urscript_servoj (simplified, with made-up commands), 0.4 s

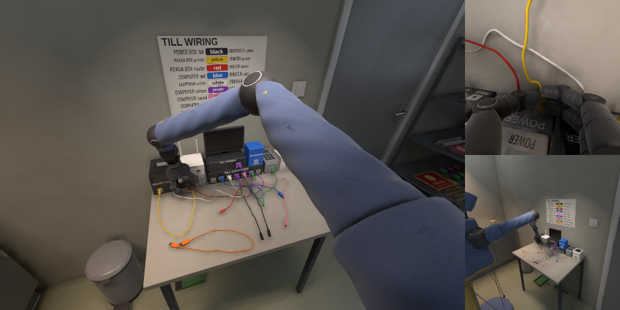R joints 102 6 -125 75 -67 9 69, 910 -12 832, 14 -17 -97, 0 98 -17, 0, tips 0 -14 160, 15 6 161, -15 12 161. Torso joints 664. Base. Head -17 32. Camera 140 -29 1501, 81 -25 -53, -29 -96 0
servoj([1.7850, 0.0973, -2.1820, 1.3161, -1.1633, 0.1522, 1.2074])
rq_move(255)
set_thumb([0.000, -0.014, 0.160])
set_index([0.015, 0.006, 0.161])
set_middle([-0.015, 0.012, 0.161])
set_torso([0.664])
set_base([0.000, 0.000, 0.0000])
set_head([-0.2960, 0.5608])

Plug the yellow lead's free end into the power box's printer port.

servoj([1.7986, 0.1002, -2.1916, 1.3403, -1.1517, 0.1527, 1.2268])
rq_move(231)
set_thumb([0.000, -0.021, 0.159])
set_index([0.015, 0.019, 0.160])
set_middle([-0.015, 0.019, 0.160])
set_base([0.001, 0.000, 0.0002])
